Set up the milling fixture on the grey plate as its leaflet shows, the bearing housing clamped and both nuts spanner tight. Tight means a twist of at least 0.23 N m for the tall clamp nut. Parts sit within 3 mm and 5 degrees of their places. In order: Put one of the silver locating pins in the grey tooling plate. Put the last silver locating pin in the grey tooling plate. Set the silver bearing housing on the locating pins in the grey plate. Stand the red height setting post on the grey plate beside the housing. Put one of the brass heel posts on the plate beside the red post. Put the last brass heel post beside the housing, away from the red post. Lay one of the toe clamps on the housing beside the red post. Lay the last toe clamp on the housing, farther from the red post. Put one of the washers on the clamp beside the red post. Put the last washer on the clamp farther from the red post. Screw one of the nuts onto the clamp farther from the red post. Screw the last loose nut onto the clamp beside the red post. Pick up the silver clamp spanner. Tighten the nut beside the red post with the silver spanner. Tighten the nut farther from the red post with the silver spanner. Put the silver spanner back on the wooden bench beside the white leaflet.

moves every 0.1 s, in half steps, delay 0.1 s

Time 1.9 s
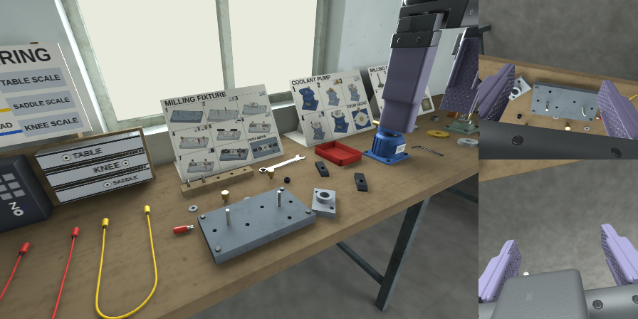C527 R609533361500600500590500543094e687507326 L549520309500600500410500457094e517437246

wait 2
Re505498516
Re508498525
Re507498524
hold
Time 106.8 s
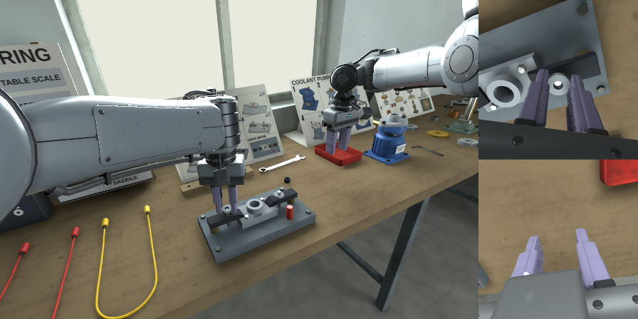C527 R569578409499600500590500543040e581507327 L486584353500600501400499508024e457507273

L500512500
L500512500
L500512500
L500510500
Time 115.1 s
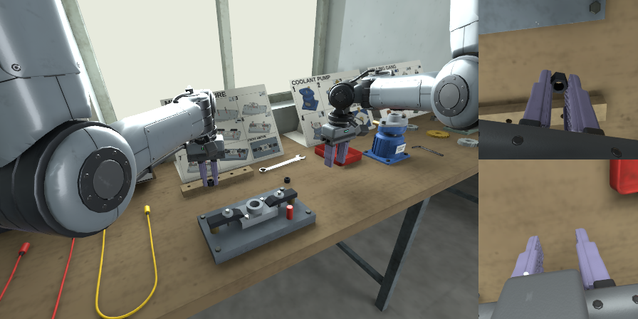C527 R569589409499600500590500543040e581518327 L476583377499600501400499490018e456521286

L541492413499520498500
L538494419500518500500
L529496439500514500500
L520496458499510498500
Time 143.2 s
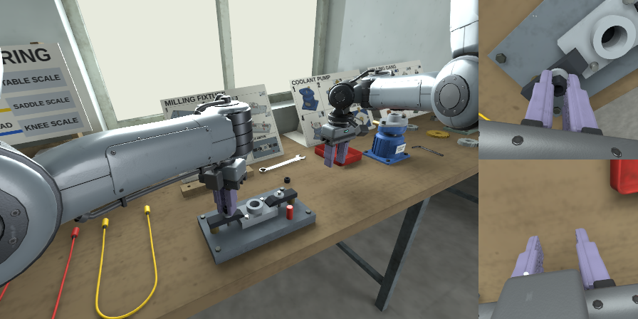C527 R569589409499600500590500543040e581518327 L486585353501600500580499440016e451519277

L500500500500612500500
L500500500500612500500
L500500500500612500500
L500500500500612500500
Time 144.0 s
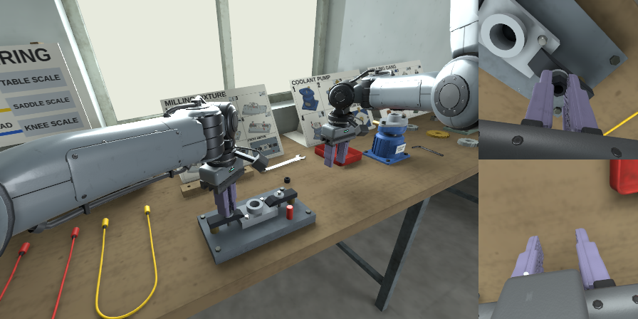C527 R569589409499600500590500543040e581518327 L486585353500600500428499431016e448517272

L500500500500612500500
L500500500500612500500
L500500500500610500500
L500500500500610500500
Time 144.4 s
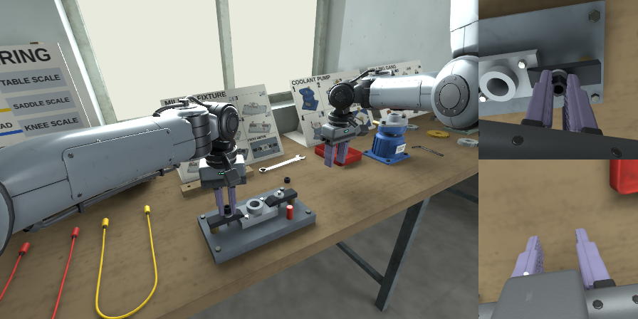C527 R569589409499600500590500543040e581518327 L486585353500600500400500510016e449517272

L500500500500612500500
L500500500500612500500
L500500500500612500500
L500500500500612500500e507508524
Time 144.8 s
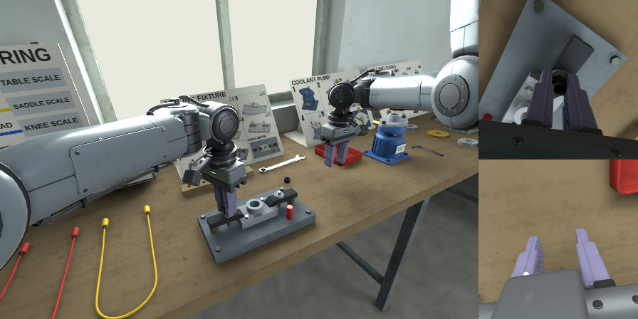C527 R569589409499600500590500543040e581518327 L486585353500600500442500582016e450518275

L500500500500612500500
L500500500500610500500
L500500500500610500500
L500500500500612500500e500506519
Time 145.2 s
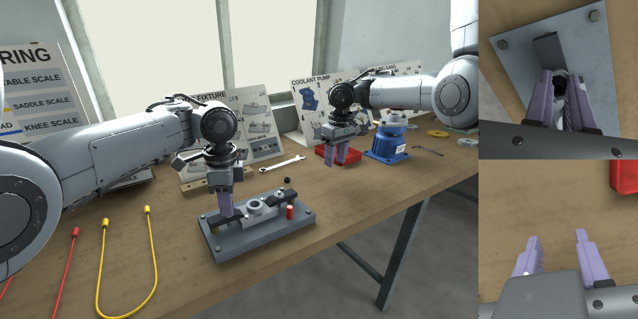C527 R569589409500600500590500543040e581518327 L486585353500600500524500597016e452519280

L500500500500612500500e499502505
L500500500500612500500e500500500
L500500500500612500500e501500497
L500500500500612500500e502502499
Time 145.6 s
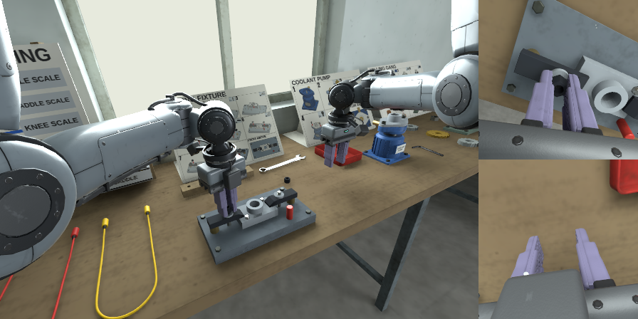C527 R569589409500600500590500543040e582518327 L486586353500600500590500544016e452519281

L500500500500612500500e504502500
L500500500500612500500e502502499
L500500500500612500500e502500499
L500500500500612500500e502502503
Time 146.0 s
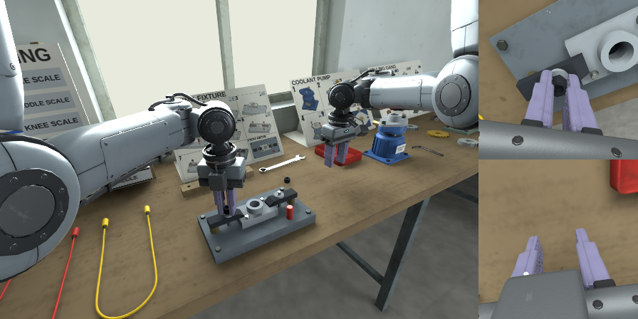C527 R569589409499600500590500543040e581518327 L486586353500600500592500461016e453520281

L500500500500604500515e501502506
L500500500500564500512
L500500500500522500500
hold
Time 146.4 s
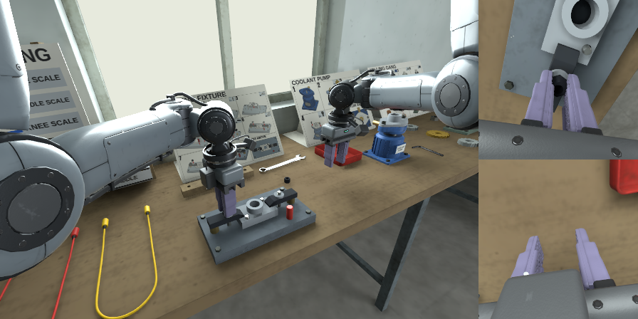C527 R569589409499600500590500543040e581518327 L486586353500600500554500416016e453520282

L500500500500500500500
hold
hold
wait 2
L500500500500452500500
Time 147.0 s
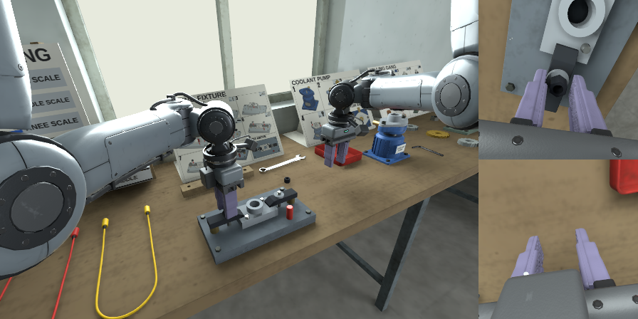C527 R569589409499600500590500543040e581518327 L486586353500600500553500415028e453520282

L500500500500404500500
L499500498500388500500
L500500500500388500500
L501498502502390499500
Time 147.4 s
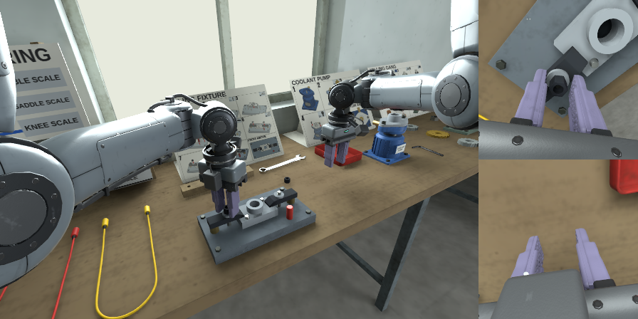C527 R569589409499600500590500543040e581518327 L486586353500600499591499458028e453519278

L500500500503390501500
L499500498501388502500
L500500500500388500500
L500500500500390500500
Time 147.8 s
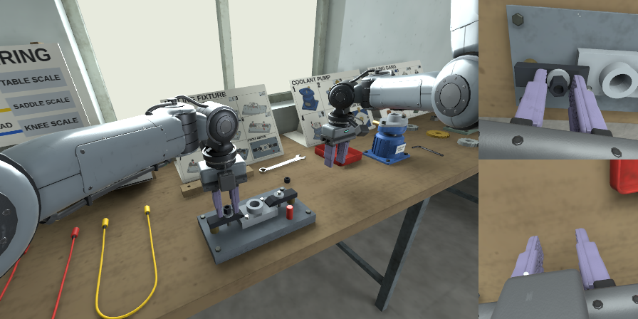C527 R569589409499600500590500543040e581518327 L486586353500600500591500542028e450517274

L500500500500390500500
L498500501500388500500
L500500500501388502500
L500500500501388502500
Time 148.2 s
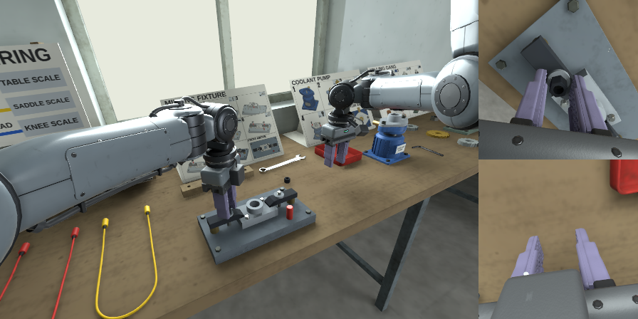C527 R569589409499600500590500543040e581518327 L486586353501600500517500599028e449516272

L498500501500388500500
L500500500500390500500
L502500499500390500500
L500500500500388500500
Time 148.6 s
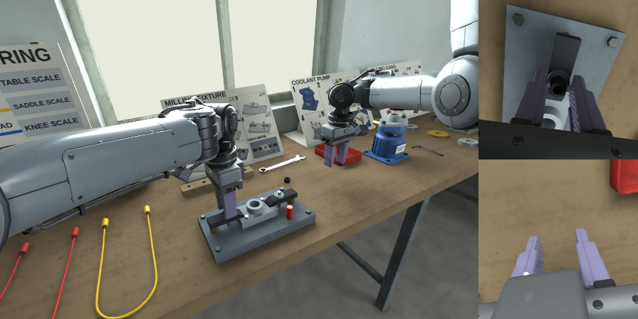C527 R569589409500600500590500543040e581518327 L486586353500600500436500577028e448517272

L500500500500388500500e504508519
L500500500500388500500
L500500500500390500500
L500500500498390501500
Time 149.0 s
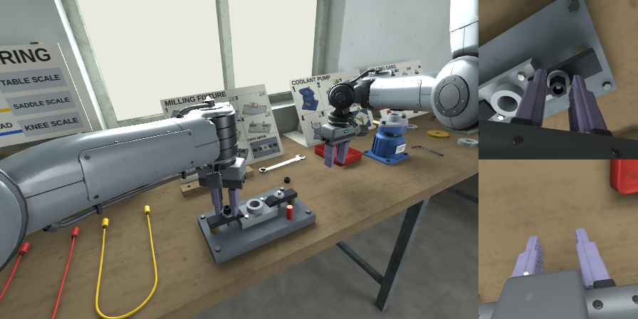C527 R569589409499600500590500543040e581518327 L486586353500600500401500512028e450518275

L498500501498388501500
L501500502500388500500
L500500500500390500500
L500500500498388501500e505504516
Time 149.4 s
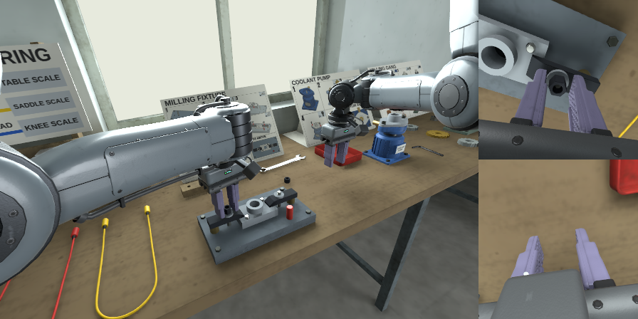C527 R569589409499600500590500543040e581518327 L486586353500600500434500425028e453520280

L500500500498388501500e498500508
L497500499501390502500e500500500
L500500500500388500500e503500498
L502500499500388500500e503500498
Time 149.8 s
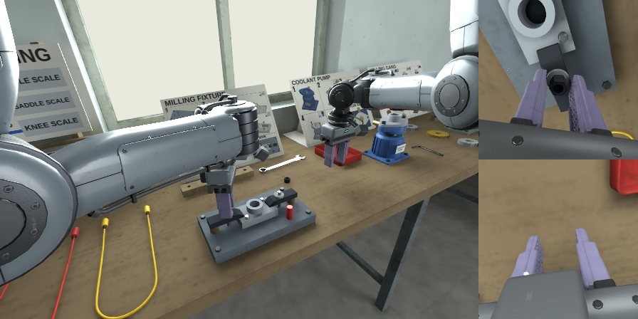C527 R569589409499600500590500543040e581518327 L486586353500600500513500401028e454520281

L500500500500388500500e503500498
L500500500500388500500e502500496
L500500500500388500500e503500498
L500500500500388500500e504500500
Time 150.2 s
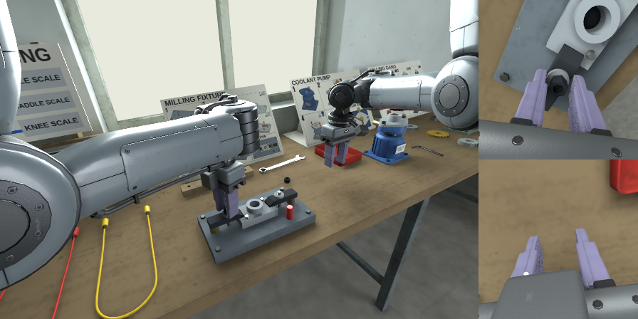C527 R569589409499600500590500543040e581518327 L486586353501600500584499446028e454520280

L501500502500396500486e505500501
L500500500500436500500
L500500500500478500500
hold
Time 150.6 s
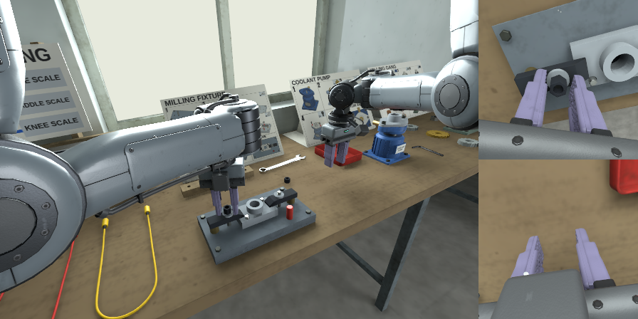C527 R569589409499600500590500543040e581518327 L486586353501600500600499504028e456520280

hold
hold
hold
L500500500500500500497
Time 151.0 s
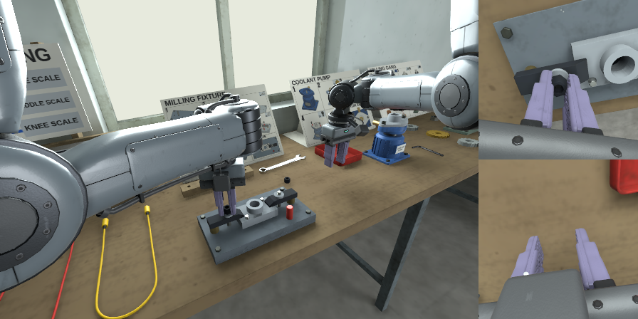C527 R569589409499600500590500543040e581518327 L486586353501600500600499504016e455520281

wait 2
L500500500500548500500
L500500500500596500500
L500500500500610500500
L500500500500612500500
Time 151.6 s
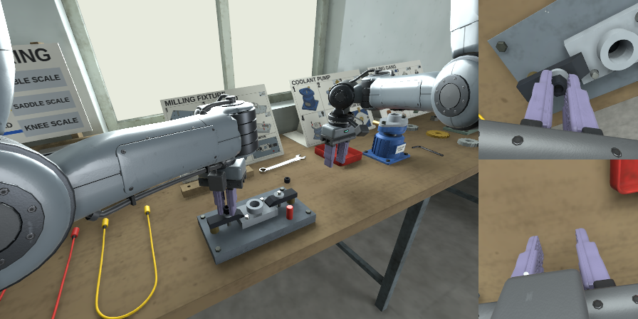C527 R569589409499600500590500543040e581518327 L486586353500600500591499459016e452519278

L500500500500614500500
L500500500500614500500
L500500500500612500500
L500500500500612500500
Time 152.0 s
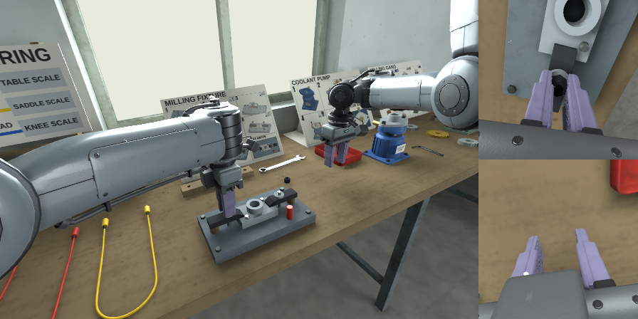C527 R569589409499600500590500543040e581518327 L486586353500600499528499404016e450518275

L500500500500612500500
L500500500500612500500
L500500500500610500500
L500500500500610500500
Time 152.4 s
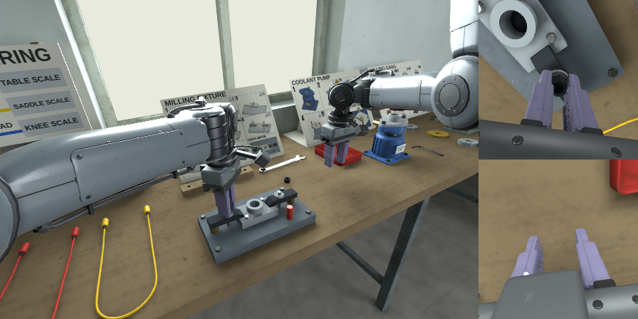C527 R569589409499600500590500543040e581518327 L486586353500600500445499416016e448517273

L500500500500610500500
L500500500500610500500
L500500500500612500500
L500500500500612500500
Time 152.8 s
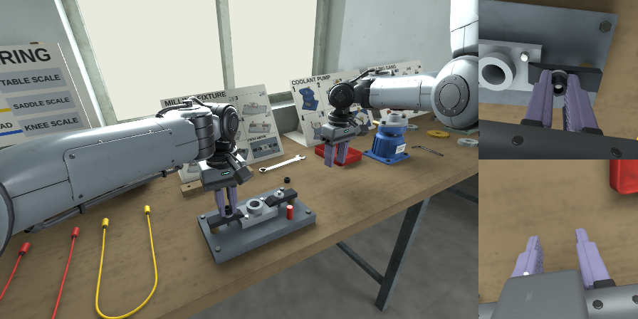C527 R569589409499600500590500543040e581518327 L486586353500600500401500486016e448517272

L500500500500610500500
L500500500500610500500
L500500500500612500500
L500500500500612500500e503508521
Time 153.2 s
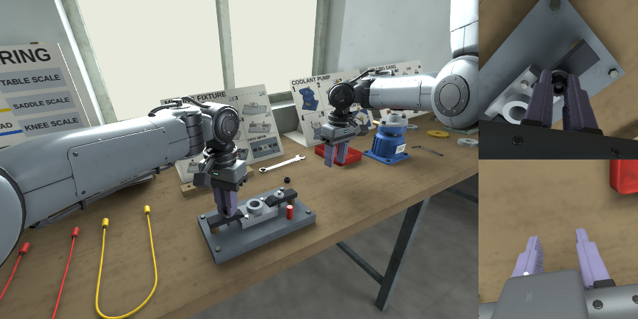C527 R569589409499600500590500543040e581518327 L486586353500600500425500566016e449517274

L500500500500610500500
L500500500500610500500
L500500500501610502500
L500500500501610502500
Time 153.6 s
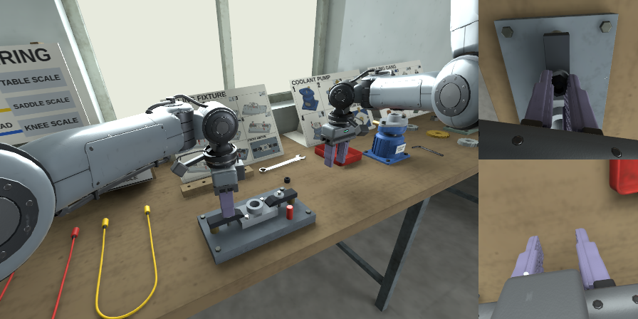C527 R569589409500600500590500543040e581518327 L486586353500600500490500600016e451519278

L498500501500612500500e500504519
L498500501500612500500e501502506
L498500501500610500500e500500500
L500500500500610500500e502500499
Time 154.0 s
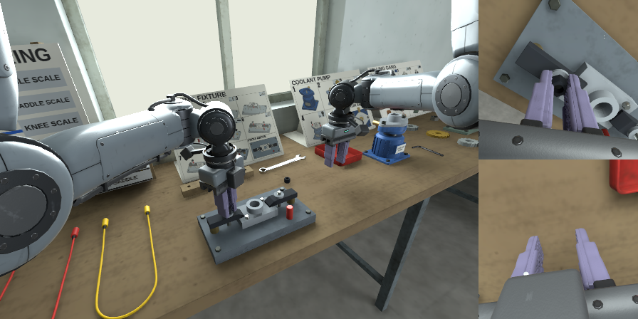C527 R569589409500600500590500543040e582518327 L486586353500600500576500565016e451520282

L500500500500612500500e502500499
L500500500500612500500e503502498
L500500500500612500500e503500498
L500500500500612500500e503500498
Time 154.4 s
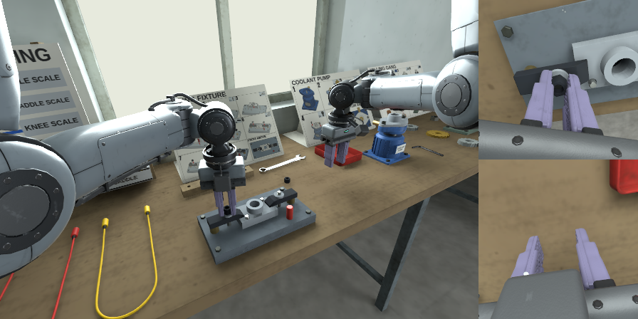C527 R569589409499600500590500543040e581518327 L486586353500600500599500485016e452520281

L500500500500612500500e503500501
L500500500500604500500
L500500500500564500500
L501500502499524498504e504500500
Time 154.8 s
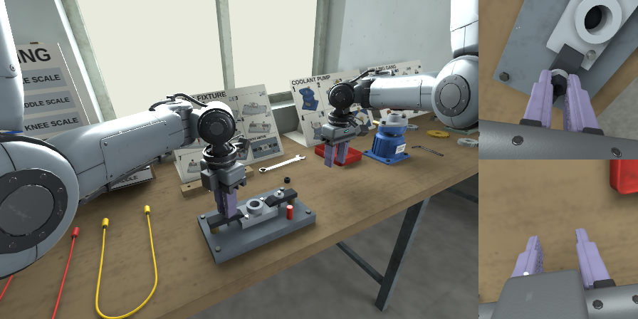C527 R569589409499600500590500543040e581518327 L486586353500600500560500420018e451520283

hold
hold
L500500500500500500500
hold
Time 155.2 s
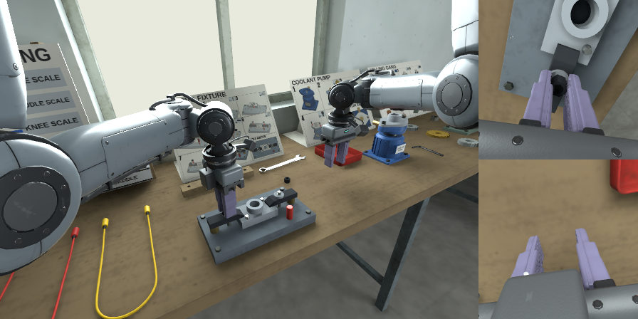C527 R569589409500600500590500543040e582518327 L486586353500600500556499417018e452520283

hold
R478500499 L500500500500500500514
R452500498 L501496502500500500511
R430500495 L499472503500498500500
R417500493 L492450502500492500522e613494455
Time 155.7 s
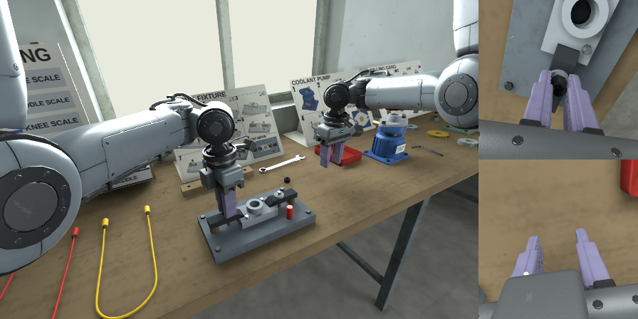C527 R562589409500600500590500543040e584518328 L486585354500600500556500417025e458520281

R416502491 L471464498500470500500e583488456
R412502492 L441482502498446501500e540490474
R410500497500500500500 L428492508499436503500e521492485
R422500497 L434498506501434502500
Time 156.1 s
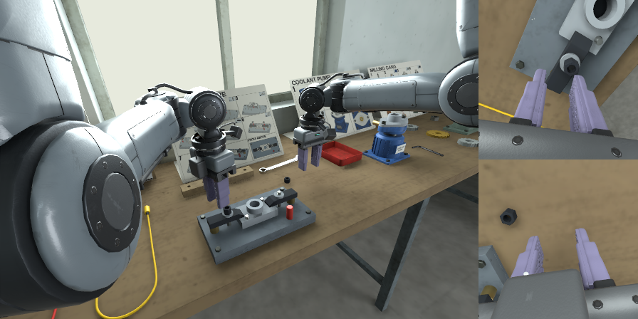C527 R545590407500600500590500543040e588519333 L479578354501600499573499432034e470518275

R444502496 L436500505500436500500
R462500495 L431498506500436500500
R481500500 L434498506501434502500
L434498506501436502500
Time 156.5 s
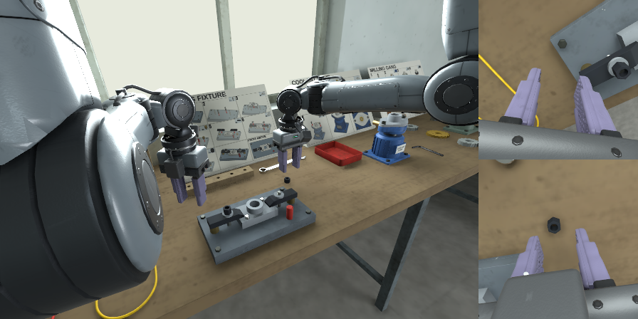C527 R532590406500600500590499543040e587520339 L464578355501600499597499476040e475517274

L432498507501436502500
L435498508500436500500
L432500507498436501500
L432500507499436503500
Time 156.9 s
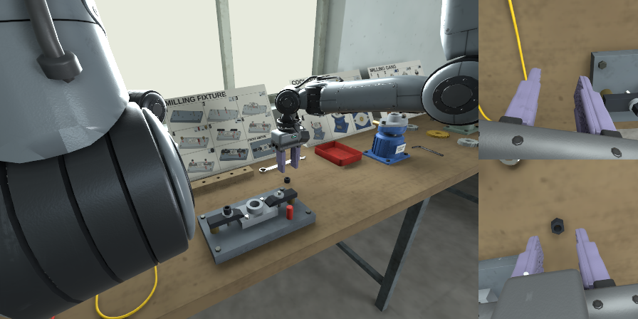C527 R531590406500600500590500543040e587520340 L450578357501600500597499526040e479517278

L431498506499436503500
L433498505500436500500
L437498507501438502500
L441498507499444503500
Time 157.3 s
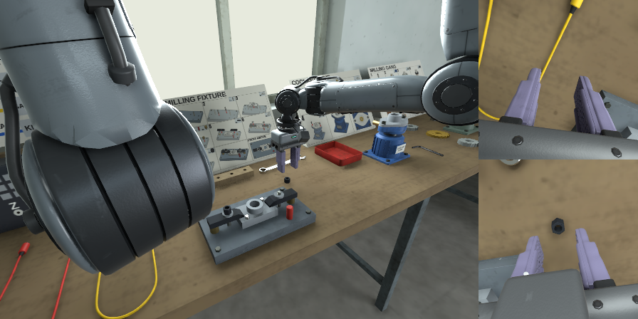C527 R531590406500600500590500543040e587520340 L433578358501600500568499573040e479519286

L454500504498456501500
L470500504500470500500
L485500502501486502500
hold
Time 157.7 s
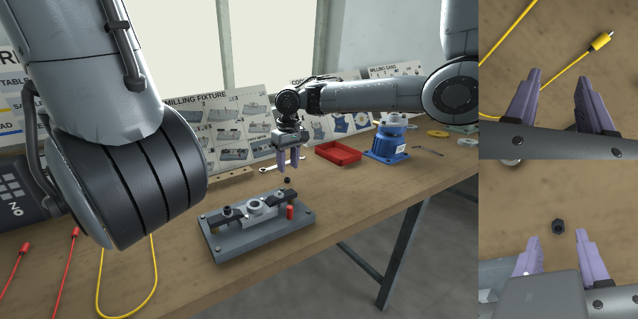C527 R531590406500600500590500543040e587520340 L424578359501600500543500590040e477520290

L499500498500500500500
hold
hold
R499516498500502500500
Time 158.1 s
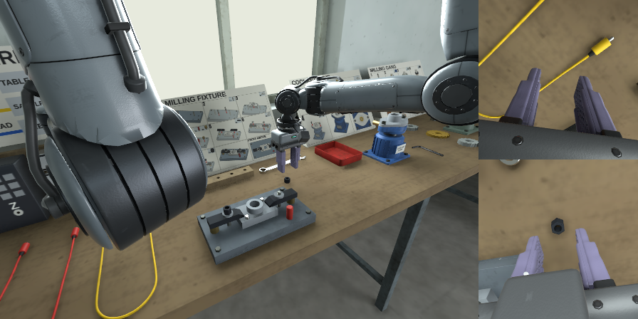C527 R531590406500600500590500543040e587520340 L424578359500600500543500590040e477520290

R499532498500504500500
R501540502
R501540502500502500500
R500534500
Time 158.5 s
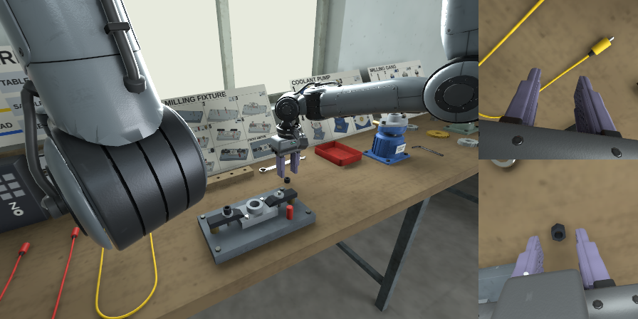C527 R531597406500600500591500542040e590520345 L424578359500600500543500590040e477520289

R499524498
R500514500
hold
hold
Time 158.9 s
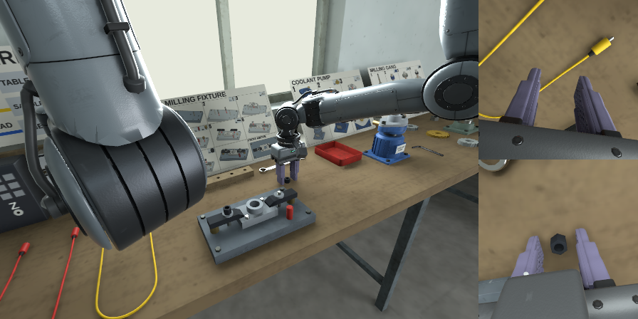C527 R531602406500600500591500541040e591520347 L424578359500600500543500590040e477520289

R499500498500500500460
hold
hold
hold
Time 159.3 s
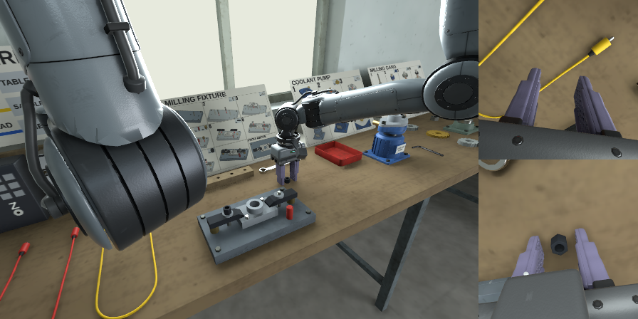C527 R531602406500600500591500541024e591520347 L424578359500600500543500590040e477520289

hold
hold
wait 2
R500474500
R501446497
